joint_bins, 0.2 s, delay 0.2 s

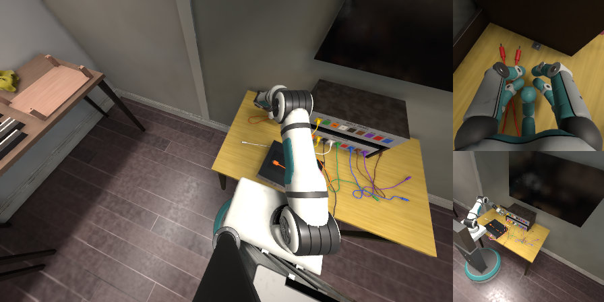R joints -24 70 69 121 -57 93, 727 97 807, 31 -65 -69, -77 25 -58, 24, tips 0 -22 147, 22 -7 146, 10 13 147, 12 -17 93, -16 -5 147. Torso joints 714. Base. Camera 0 211 1637, 39 16 -91, 37 -93 0

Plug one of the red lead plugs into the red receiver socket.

138 142 106 129 131 113 39 128 128 128 128 128 128 128 128 128 128 128 128 128 128 128 128 128 128 128
